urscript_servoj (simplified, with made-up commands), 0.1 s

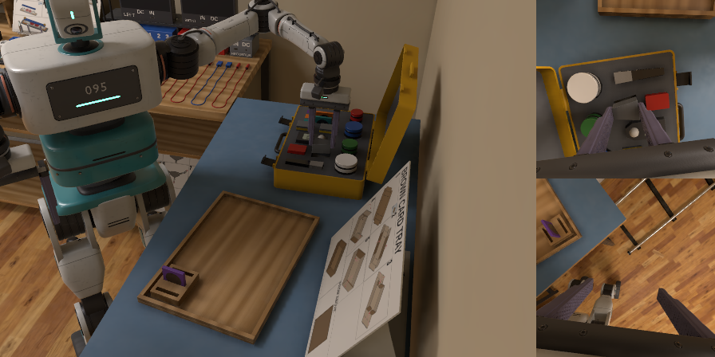R joints 118 57 -97 118 -69 97 -118, 372 -236 219, 0 0 -100, 0 -100 0, 128. L joints 76 112 -77 111 95 -88 -43, 254 560 105, 0 0 -100, -67 -74 0, 49. Torso joints 371. Base. Camera 1299 -187 934, -70 38 -60, 48 88 0
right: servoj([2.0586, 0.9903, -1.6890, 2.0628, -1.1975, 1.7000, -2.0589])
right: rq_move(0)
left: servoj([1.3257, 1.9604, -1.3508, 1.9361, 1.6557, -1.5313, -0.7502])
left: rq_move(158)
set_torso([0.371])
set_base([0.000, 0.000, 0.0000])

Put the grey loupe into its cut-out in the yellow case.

left: servoj([1.3192, 1.9585, -1.3652, 1.9408, 1.6498, -1.5115, -0.7488])
left: rq_move(178)
